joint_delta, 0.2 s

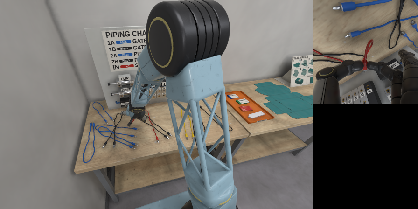R joints -16 20 -1 126 -69 7 31, 694 138 91, 53 2 -85, 53 77 35, 6, tips 0 -17 158, 30 94 177, 0 12 161, -30 95 176. Torso joints 469. Base. Head -16 40. Camera 21 181 750, 74 -21 -64, -28 -96 0

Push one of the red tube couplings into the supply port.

R546501536499506479446494t500517489m500473480 B500500500
